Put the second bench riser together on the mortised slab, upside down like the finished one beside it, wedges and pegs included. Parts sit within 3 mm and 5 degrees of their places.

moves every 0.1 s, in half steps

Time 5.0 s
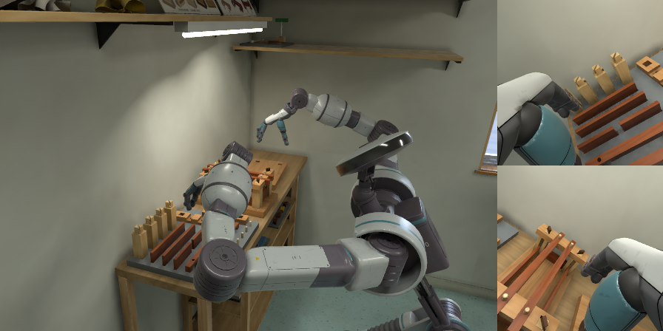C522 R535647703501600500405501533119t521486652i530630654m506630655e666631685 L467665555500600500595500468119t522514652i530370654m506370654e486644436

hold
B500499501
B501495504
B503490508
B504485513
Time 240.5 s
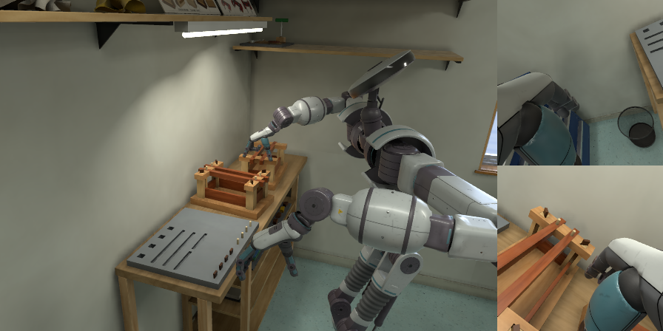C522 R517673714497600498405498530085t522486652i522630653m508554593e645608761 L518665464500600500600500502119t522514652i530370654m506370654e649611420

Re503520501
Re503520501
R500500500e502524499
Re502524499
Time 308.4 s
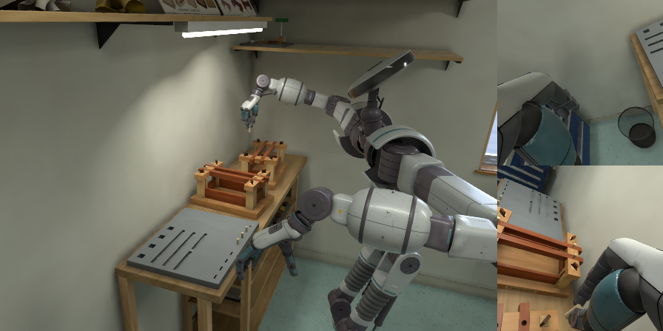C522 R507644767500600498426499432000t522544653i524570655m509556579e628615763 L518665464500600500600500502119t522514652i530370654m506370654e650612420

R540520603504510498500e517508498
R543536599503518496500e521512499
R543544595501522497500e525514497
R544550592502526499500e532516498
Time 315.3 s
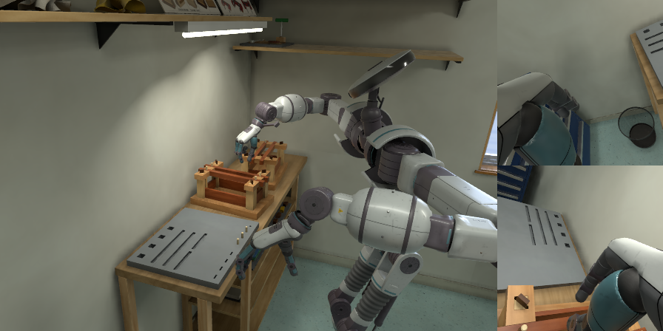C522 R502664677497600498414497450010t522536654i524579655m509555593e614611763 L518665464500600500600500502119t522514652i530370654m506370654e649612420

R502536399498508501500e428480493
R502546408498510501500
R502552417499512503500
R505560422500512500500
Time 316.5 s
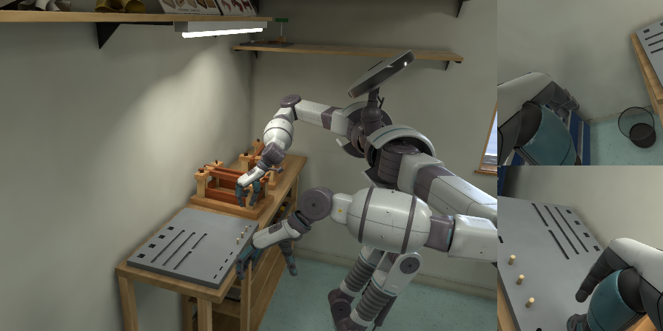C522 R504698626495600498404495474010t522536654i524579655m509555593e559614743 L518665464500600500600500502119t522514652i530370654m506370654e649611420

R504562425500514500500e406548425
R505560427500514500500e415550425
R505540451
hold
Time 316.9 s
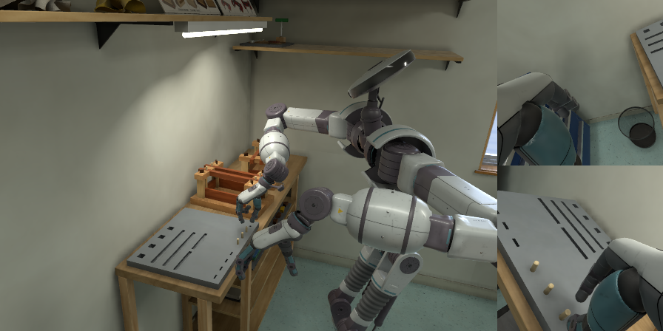C522 R504710613495600499402495482010t522536654i524579655m509555593e542623729 L517665464500600500600500502119t522514652i530370654m506370654e649611420

R500500500
hold
hold
hold
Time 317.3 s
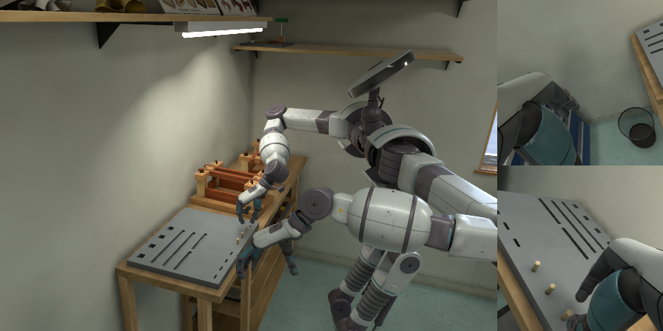C522 R505710613495600499402495483010t522536654i524579655m509555593e542623729 L518665464500600500600500502119t522514652i530370654m506370654e650611420

hold
R498500501
hold
hold
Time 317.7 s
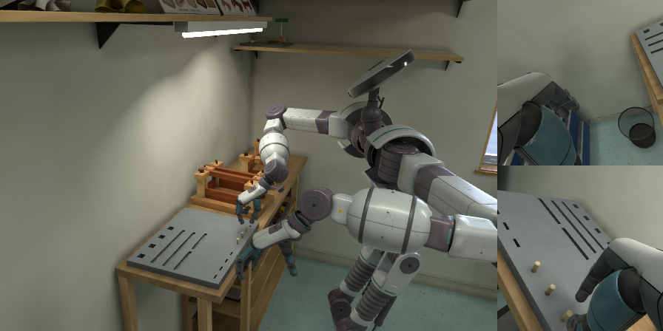C522 R504710613495600499402495482010t522536654i524579655m509555593e542623729 L518665464500600500600500502119t522514652i530370654m506370654e649611420

hold
hold
R499514498
R499528498t500503500i500497500
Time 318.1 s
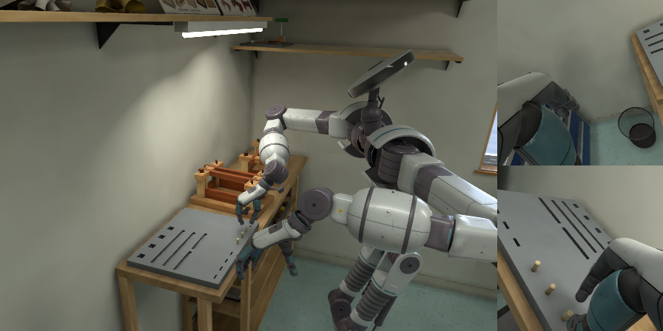C522 R504711612495600499402495482010t522536654i524579655m509555593e542624729 L518665464500600500600500502119t522514652i530370654m506370654e649611420

R499538498500502500500t500506500i501494500
R498534501t500506500i501494500
R498524501t500506500i501494500
R500510500t499505500i500494500
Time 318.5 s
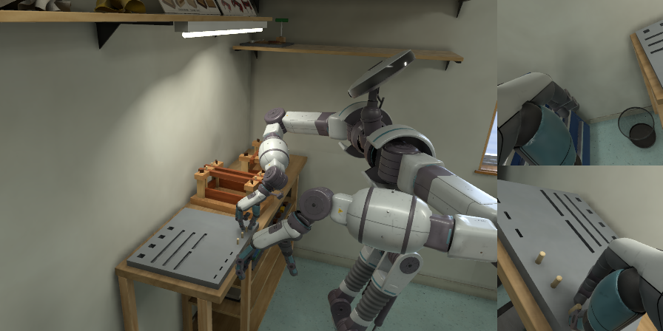C522 R504717612495600499402495483000t522543654i525572655m509555593e542628727 L517665464500600500600500502119t522514652i530370654m506370654e649611420

Rt499505500i500494500
Rt500502499i500497499
R500502500t501505498i501494498m500500498
Rt501508497i501492497m500499496e497494499
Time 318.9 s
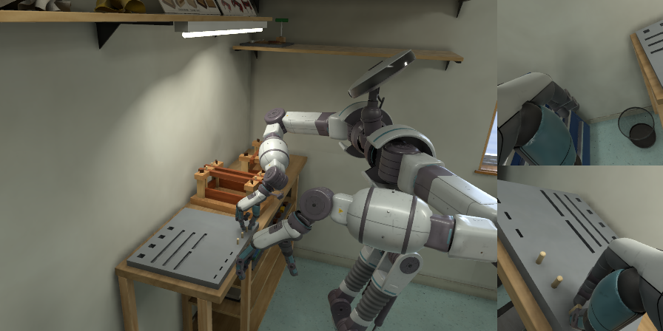C522 R504718612495600499402495483000t521544653i524570655m509555592e542629727 L518665464500600500600500502119t522514652i530370654m506370654e650611420

hold
Rt501508498i501492497m500500496
Rm500500496
R500496500m500500496
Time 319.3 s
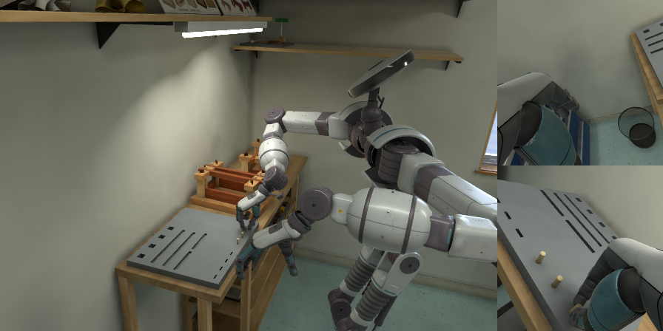C522 R504718612495600499402495483000t521545653i524570655m509554587e541628727 L518665464500600500600500502119t522514652i530370654m506370654e649611420

R500484500m500500496
R500472500
R500464500m500500496
R500466500
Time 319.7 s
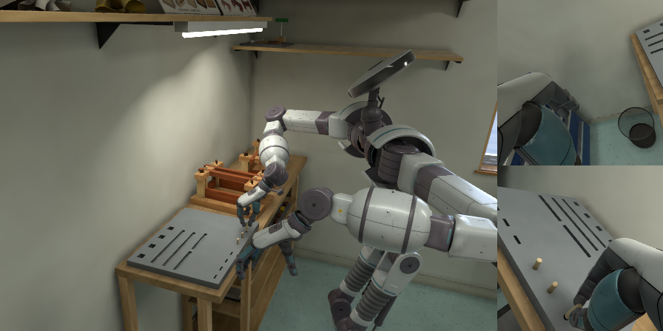C522 R504712612495600499402494483000t521545653i524570655m509554582e542626728 L518665464500600500600500502119t522514652i530370654m506370654e649611420

R500478500m500500497
Rm500501497
hold
hold
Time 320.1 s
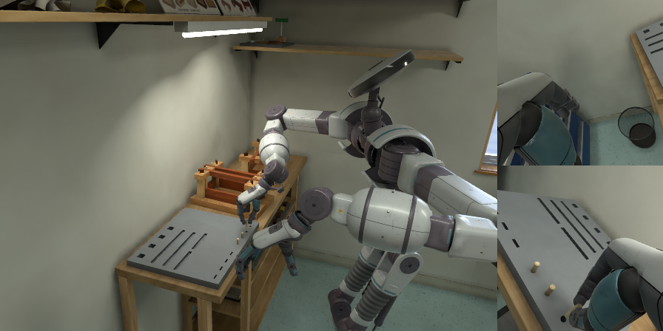C522 R504710612495600499402495483000t521545653i524570655m509555579e542624728 L518665464500600500600500502119t522514652i530370654m506370654e649611420

R505470533500490500500e537466540
R508438567500480500500e582440578
R511418588501476502500e615432596
R514420589500476500500e625444589
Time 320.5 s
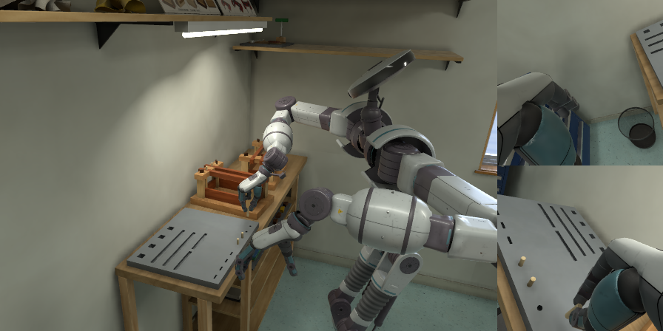C522 R506698625494600499405494470000t521545653i524570655m509555579e555615741 L517665464500600500600500502119t522514652i530370654m506370654e649611420

R510422586500476500500e633454583
R509424584499476498500e636464570
R507420583499476498500e638476560
R509422584499476498500e635490550
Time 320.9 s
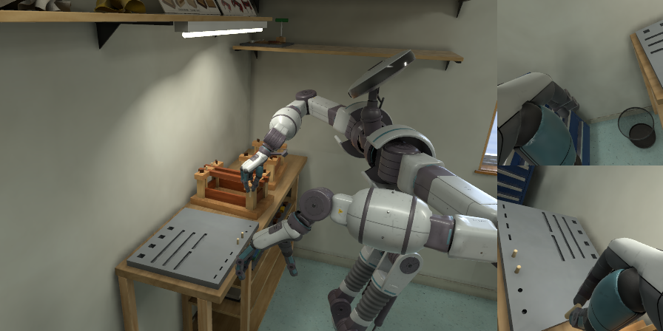C522 R508682642495600498411494454000t521545653i524570655m509555579e583608755 L517665464500600500600500502119t522514652i530370654m506370654e650611420

R510422586500476500500e627500539
R511424588500476500500
R510428591499478498500
R510438595499480498500
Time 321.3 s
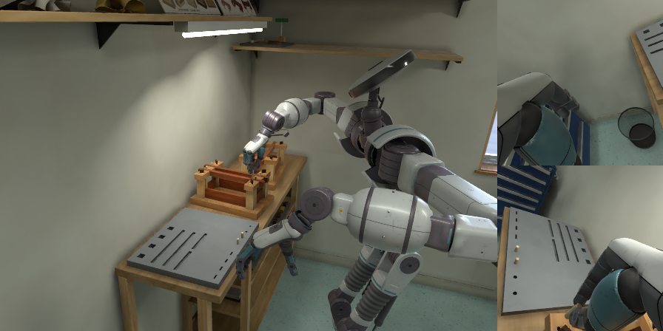C522 R510669658494600497419494442000t521545653i524570655m509555579e608609762 L518665464500600500600500502119t522514652i530370654m506370654e650611420

R509454602501486497500
R510468608501490497500
R511482615501494497500e581534499
R512494616e574536498
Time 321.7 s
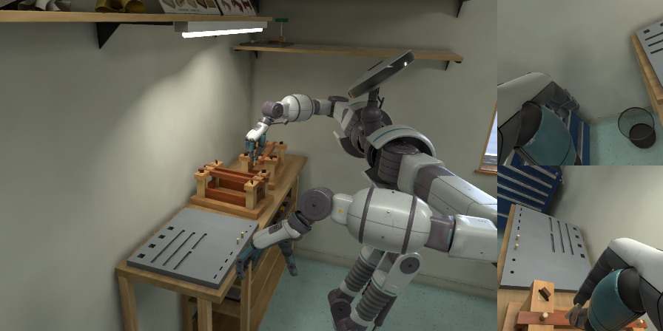C522 R512661682495600496424494435000t521545653i524570655m509555579e626615763 L518665464500600500600500502119t522514652i530370654m506370654e650611420

R511500615502498499500e564530496
R511500615e557524495
R511502615501498497500e550522494
R514502613e543522493
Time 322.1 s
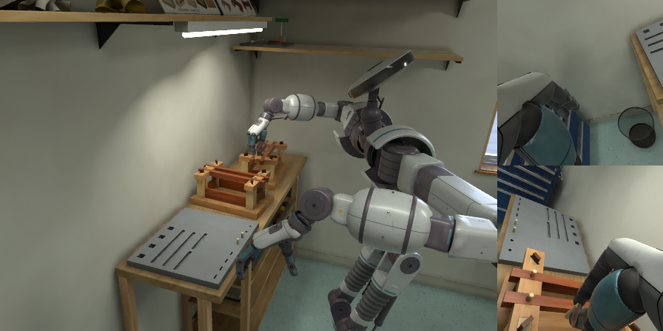C522 R515661705496600496425494434000t521545653i524570655m509555579e639622762 L518665464500600500600500502119t522514652i530370654m506370654e650612420

R516498612e541520493
R523502613e539518493
R527502611502500499500e537518493
R530500610e533516491
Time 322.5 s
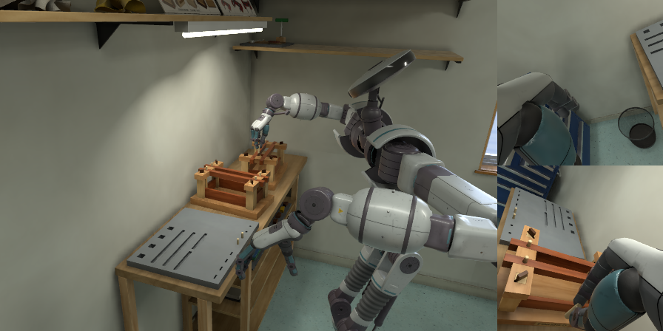C522 R519661728496600496426494434000t521545653i524570655m509555579e648626760 L518665464500600500600500502119t522514652i530370654m506370654e650611420

R534500608502498499500e530516492
R536500607e524510491
R536502607e520510495
R534502608e515508495
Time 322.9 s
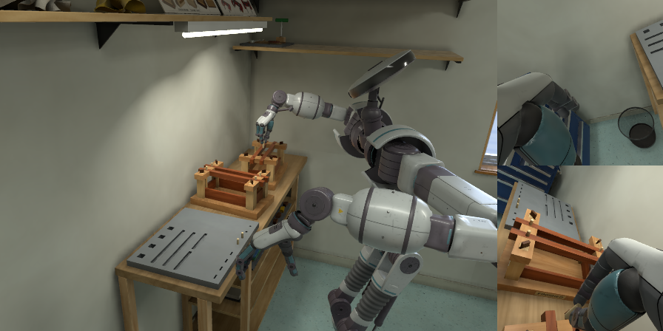C522 R527662751495600495426494433000t521545653i524570655m509555579e653629759 L518665464500600500600500502119t522514652i530370654m506370654e650612420

R534502608502504499500e513508496
R534506608502508499500e512506497
R534512608502514499500e513504496
R531516607502520499500e513504496
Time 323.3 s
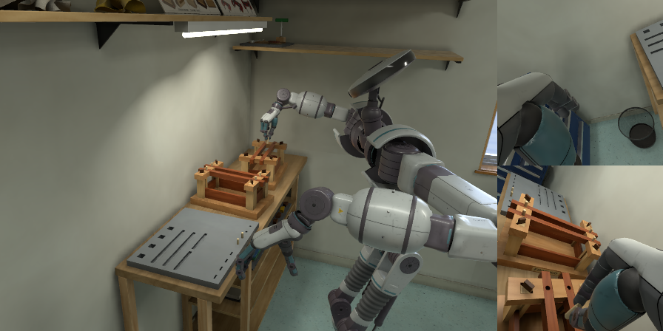C522 R534663773495600495422493438000t521545653i524570655m509555579e656630758 L518665464500600500600500502119t522514652i530370654m506370654e650611420

R531520607502526499500e515504495
R531522607502530499500e513504496
R531524607502532499500e512504497
R531524605504532498500e509504496
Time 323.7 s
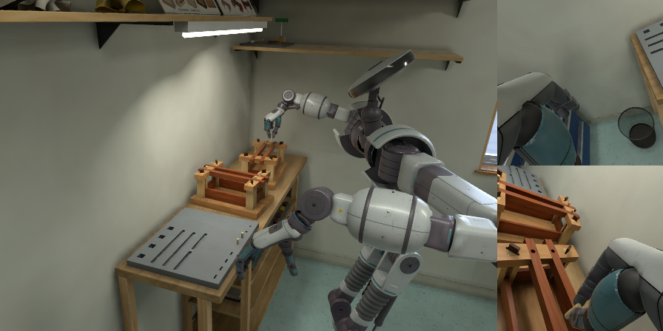C522 R540668795495600496411493455000t521545653i524570655m509555579e659631757 L518665464500600500600500502119t522514652i530370654m506370654e650611420

R531524605504532498500e505502497
R530524603504530498500
R525528588503526501500
R518534565503520501500
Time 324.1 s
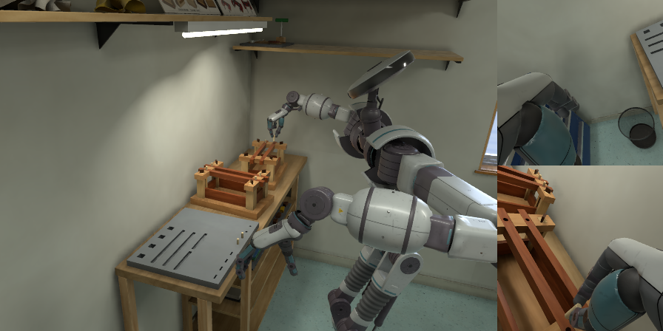C522 R546674814494600498404494473000t521545653i524570655m509555579e659631757 L518665464500600500600500502119t522514652i530370654m506370654e650612420

R510528535502512499500
R502514513
hold
hold
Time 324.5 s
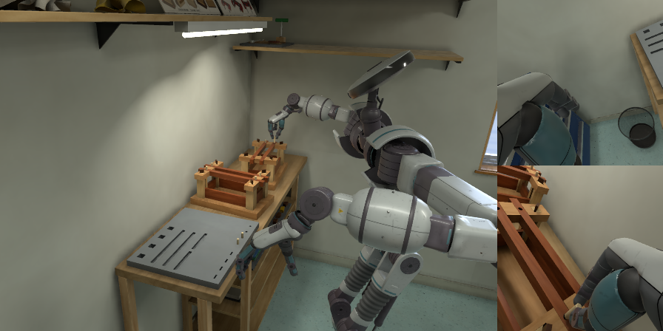C522 R546677817495600498403494477000t521545653i524570655m509555579e658631757 L517665464500600500600500502119t522514652i530370654m506370654e650612420

hold
hold
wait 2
R498504501
R498508501497500499500
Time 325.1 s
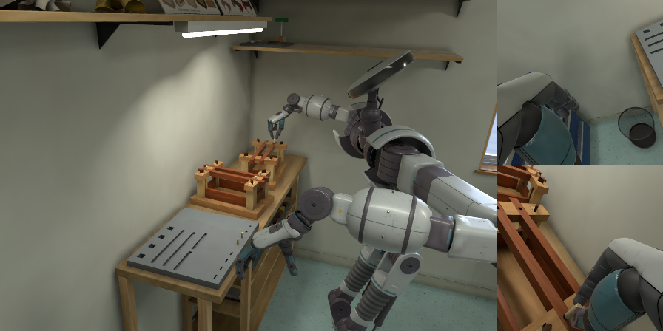C522 R546677817495600499403494477000t521545653i524570655m509555579e658631757 L518665464500600500600500502119t522514652i530370654m506370654e649612420

R499512503
R499512503
R498510501
Rt502508498i501493498m500501500
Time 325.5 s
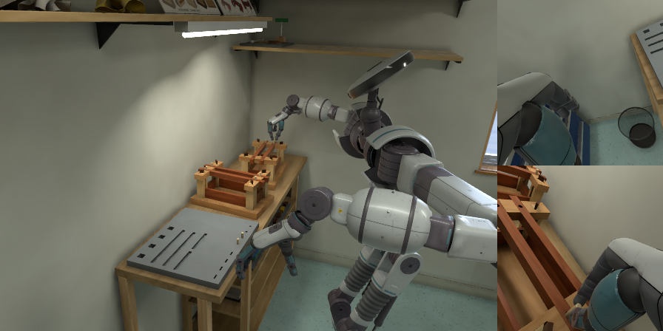C522 R546679818495600498403495477000t521545653i524570655m509555579e658631757 L517665464500600500600500502119t522514652i530370654m506370654e649612420

hold
hold
hold
hold
R503500501
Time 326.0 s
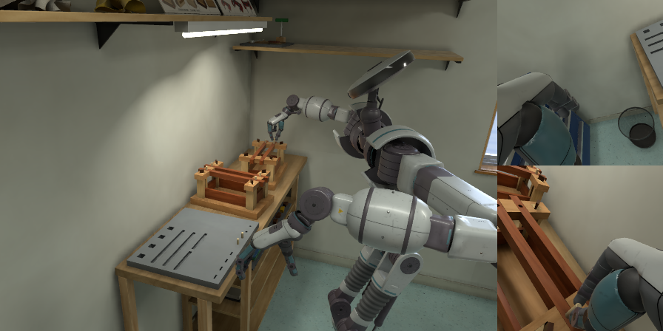C522 R546679818495600498403495477000t522545653i524570655m509556579e658631757 L518665464500600500600500502119t522514652i530370654m506370654e650612420

hold
hold
hold
R500508500
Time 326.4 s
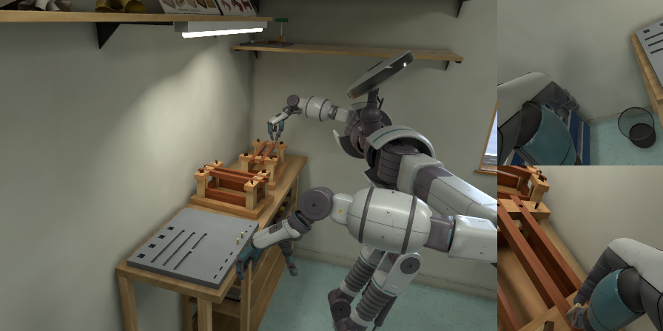C522 R546679818495600498403495477000t522545653i524571655m509556579e658631757 L518665464500600500600500502119t522514652i530370654m506370654e650612420

R500516500499500498500t502506498i501494498
R501522502t500502500i500498500
R499520503499500498500t500499500i500501500
R501514502e494506501
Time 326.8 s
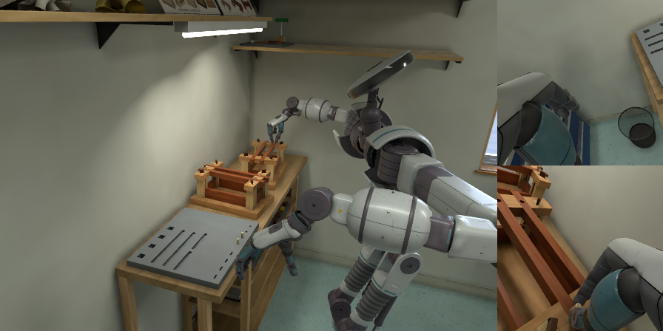C522 R546683818496600497403495477000t521545654i524572656m509556579e657631757 L517665464500600500600500502119t522514652i530370654m506370654e649612420

Rt500499500e497510499
Rt500499500i500501500
Rt500497500i499503500
Rt500493500i499506500m500498503
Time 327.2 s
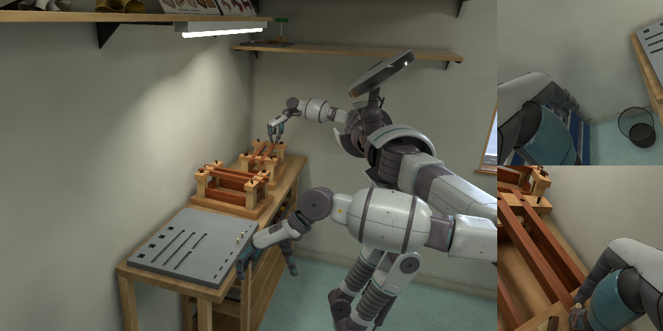C522 R546683818496600497403496477001t521544653i524573655m509556579e657632757 L518665464500600500600500502119t522514652i530370654m506370654e649611420

Rt500492500i499505499m500499504
Rt500493500m500499509
Rt500495500i500501500m500501506
Rm500500504
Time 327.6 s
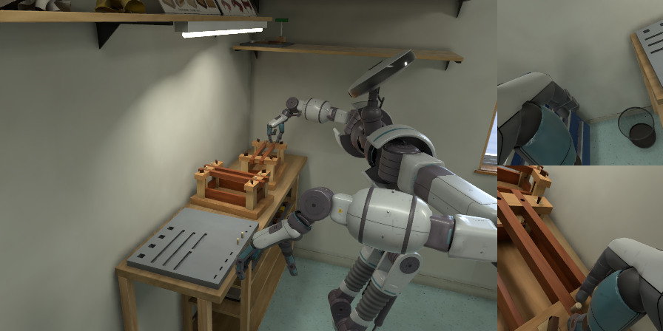C522 R546683818496600497403496477009t521537653i523578655m509554585e657632757 L518665464500600500600500502119t522514652i530370654m506370654e649611420

R500500500t500498500i500499500m499500503
Rt500499500m499500503
hold
R498486496i500502500m500500503
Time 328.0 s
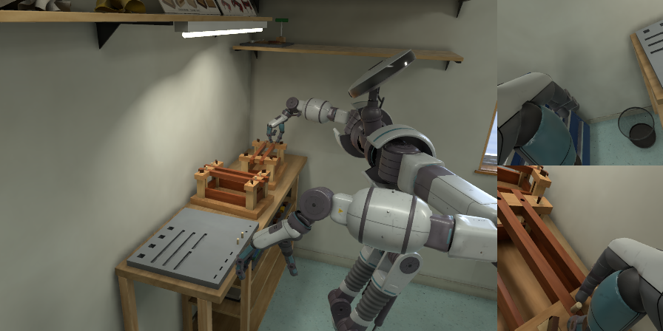C522 R546683818496600497403496477010t521535653i523578655m508555590e657632757 L518665464500600500600500502119t522514652i530370654m506370654e649611420

R497458488
R491444467500496500500t500501500m500500502
R478458431500492500500m500500501
R467480405500490500500
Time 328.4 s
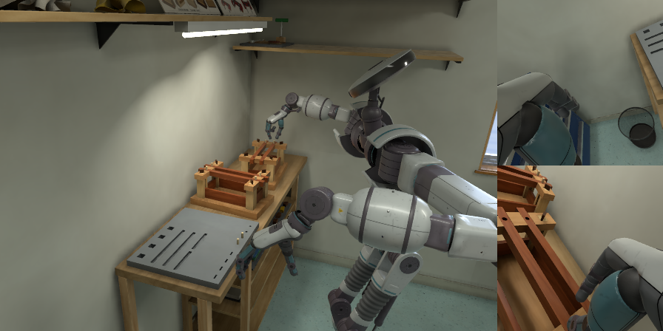C522 R543675808496600497404496473011t521536653i524580655m508555592e659631757 L518665464500600500600500502119t522514652i530370654m506370654e649611420

R464490393500488500500e519506493
R463492391498488501500e511512495
R463492391498488501500
R463492391498488501500
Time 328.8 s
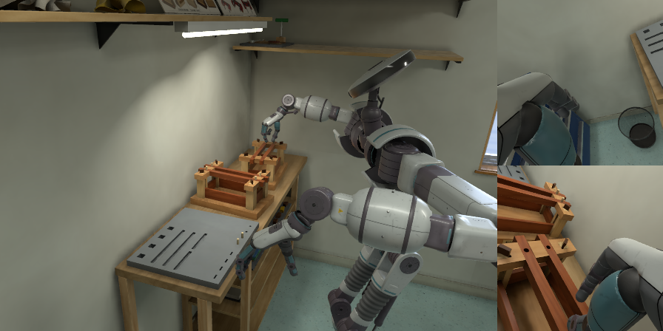C522 R536673786497600498406496465011t521536653i523580655m508555592e662632755 L518665464500600500600500502119t522514652i530370654m506370654e649611420

R463494391498488501500e500500500
R463494391498490501500e498498501
R463496391498492501500e495496503
R465494390498494501500e491492504
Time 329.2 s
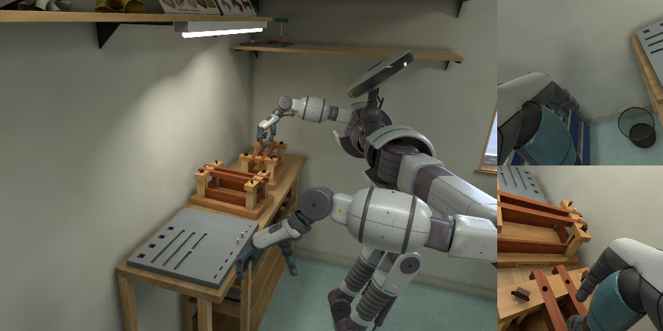C522 R529672763497600497409496459011t521536653i523580655m508555592e662631756 L518665464500600500600500502119t522514652i530370654m506370654e649612420

R465498390e491496504
R467498389e483494506
R468500391e481492507
R468500391e476484509
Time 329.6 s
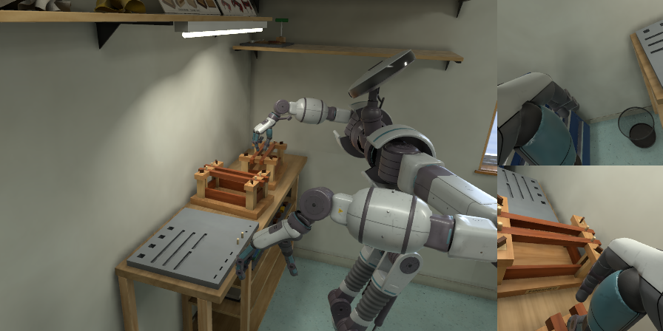C522 R523671744497600497409496459011t521536653i523580655m508555592e659629757 L518665464500600500600500502119t522514652i530370654m506370654e649611420

R467500389e472484511
R467500389e464482513
R469500389e455482513
R471500390498502501500e453480514
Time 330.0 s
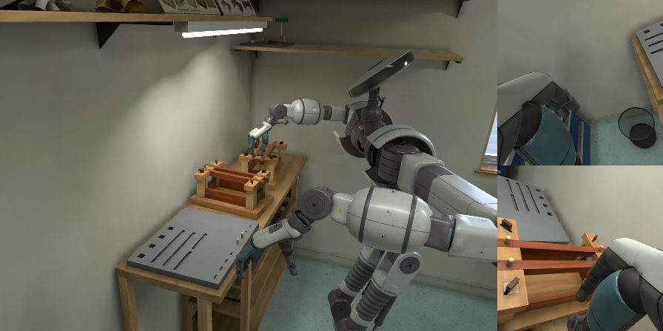C522 R516671718497600497409496459011t521536653i523580655m508555592e651625760 L518665464500600500600500502119t522514652i530370654m506370654e650611420

R475502388e448480512
R478496389e444476513
R481502387501500502500e436476511
R481498387e428474508
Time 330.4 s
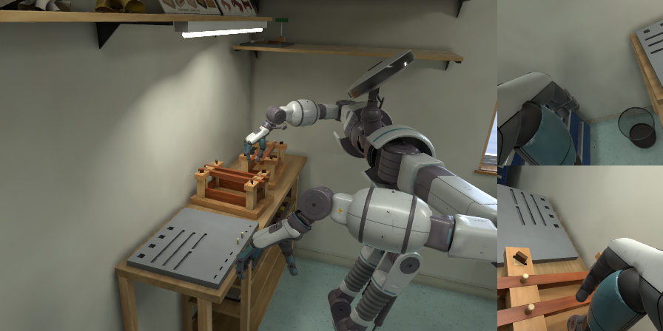C522 R512671695496600498408495460011t521536653i523580655m508555592e639620762 L518665464500600500600500502119t522514652i530370654m506370654e649612420

R483502386e419472508
R483498386
R483502386498502501500
R484504388
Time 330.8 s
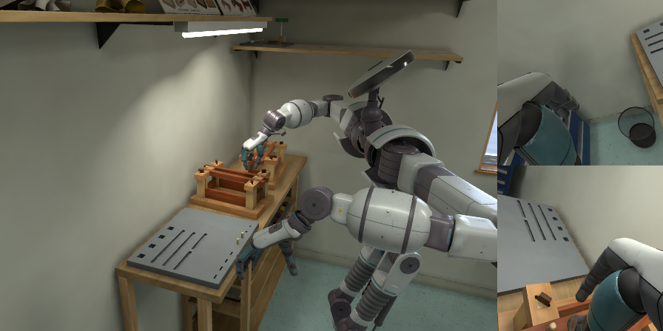C522 R508671671495600498408495461011t521536653i523580655m508555592e620614763 L518665464500600500600500502119t522514652i530370654m506370654e649612420

R486512392500502500500
R486522398500504500500
R487532404500506500500e384470476
R490540409498506501500e388474470
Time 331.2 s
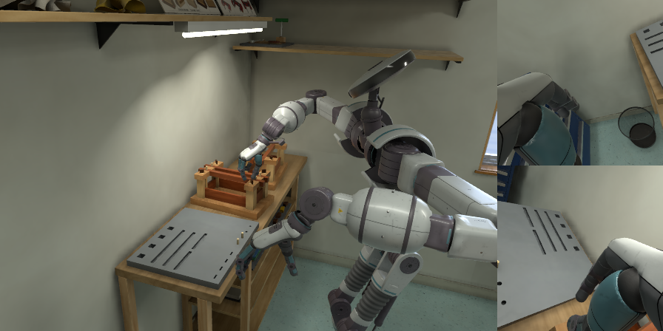C522 R506676651496600498407495464011t521536653i523580655m508555592e596607759 L518665464500600500600500502119t522514652i530370654m506370654e649611420

R491546416499508503500
R491552420500508500500
R491552422500508500500
R491552422500508500500e390508446
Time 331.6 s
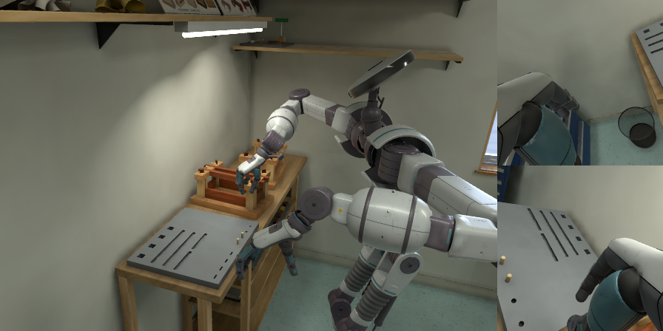C522 R504685636496600499405495469011t521536653i523580655m508555592e573606751 L518665464500600500600500502119t522514652i530370654m506370654e649611420

R492554424501510502500e392512441
R490552423501510502500
R491552422500508500500
R494554423500508500500
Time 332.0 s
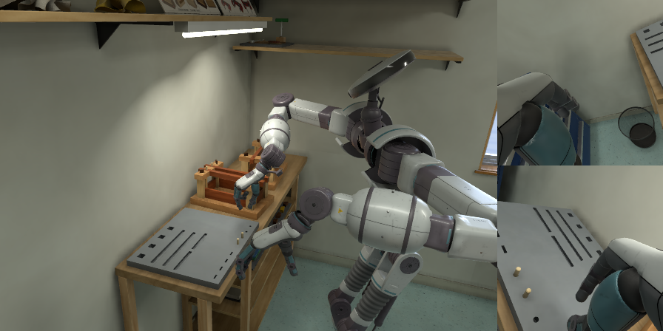C522 R502698619496600499403495476011t521536653i523580655m508555592e551610737 L518665464500600500600500502119t522514652i530370654m506370654e649612420

R492552424499508503500e414538424
R492552424499508503500e419538419
R491552422500508500500e424542417
R494544436500508500500e444540429
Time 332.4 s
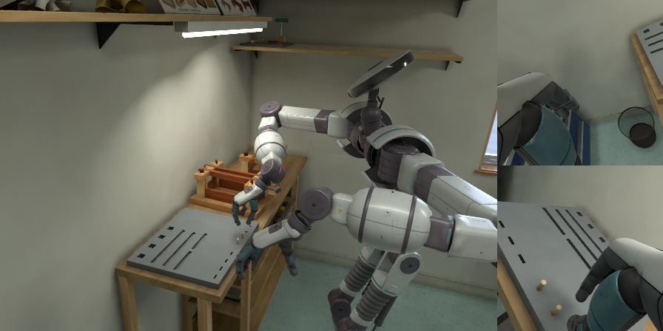C522 R500708603495600499402495482011t521536653i523580655m508555592e534619721 L518665464500600500600500502119t522514652i530370654m506370654e649612420

R497524466
hold
hold
hold
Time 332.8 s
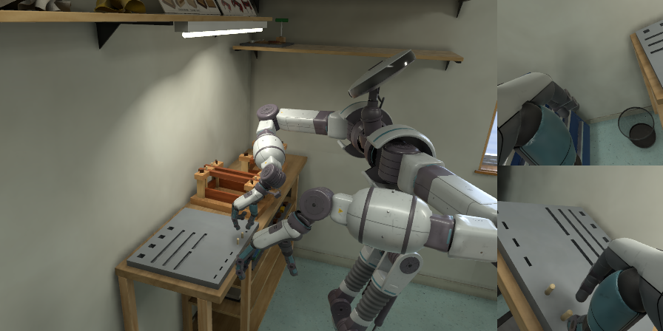C522 R500710601494600499402494483011t521536653i524580655m508555592e530621716 L518665464500600500600500502119t522514652i530370654m506370654e649611420

hold
R499526498i500499500
R499550498500498500500t500504500i500495500
R500546500
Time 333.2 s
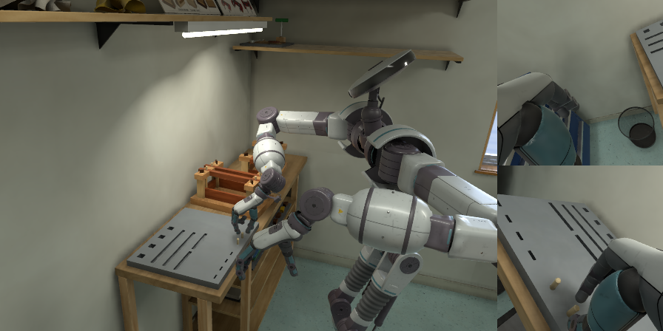C522 R500715600495600499402495483009t521537653i524578655m508555592e531625715 L518665464500600500600500502119t522514652i530370654m506370654e649611420

R496518502i500495500
R500502500t500503500i501495500
Rt500503500i501495500
Rt500503500i501495500
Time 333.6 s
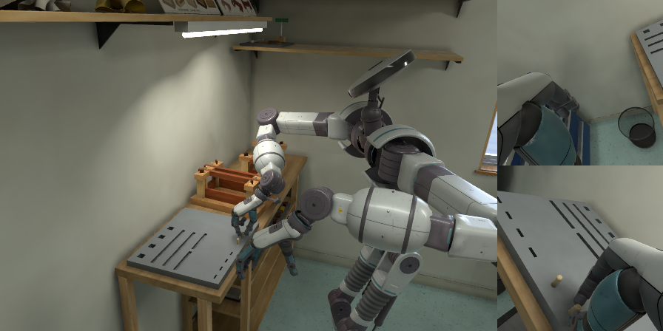C522 R500717601494600499402494482001t522541653i524572655m508555592e531627715 L518665464500600500600500502119t522514652i530370654m506370654e649611420

Rt500503500i501495500
Rt500503501i500500499
Rt500501500i500497499
Rt501505498i501493498m500500498
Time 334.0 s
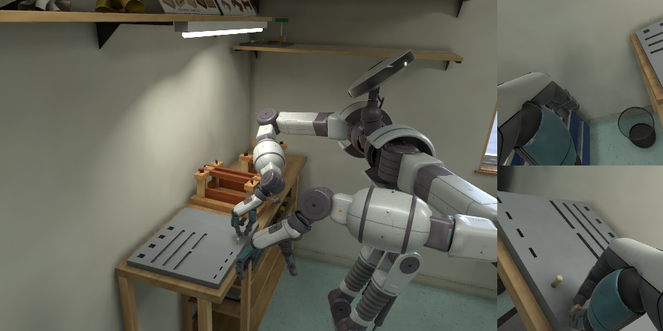C522 R500717600494600499402494482000t521543654i524570655m508555592e531627715 L518665464500600500600500502119t522514652i530370654m506370654e649611420

R500498500t501506498i501492498m500499496e496492497
R500486500t500507498i501491498
R500472500m500500496
R500464500t501507498m500500496
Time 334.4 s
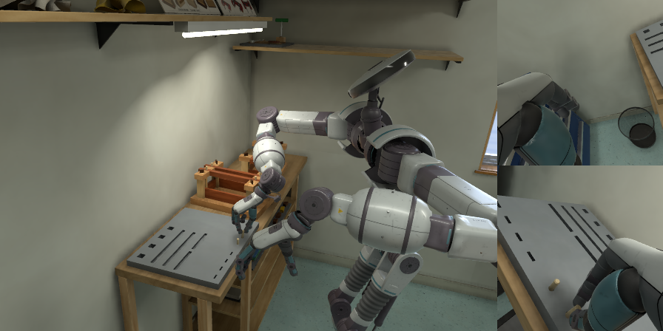C522 R500714600494600499402494482000t521543653i524568655m508554587e531624716 L517665464500600500600500502119t522514652i530370654m506370654e649611420

R500466500m500500496
R500478500m500500496
hold
Rt502504499i501495498m500500496
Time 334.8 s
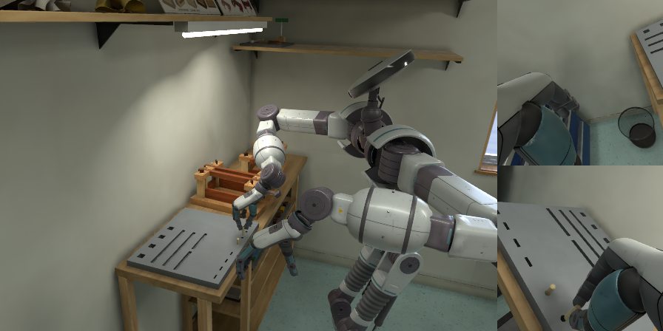C522 R500710600494600499402494482000t521543653i524569655m508554583e531622716 L518665464500600500600500502119t522514652i530370654m506370654e650611420

Rt502503499i501497498m500501498
R500494504m500501501e502488504
R500466533t501504499i500497499m500500503e523468533
R499436563e551450564
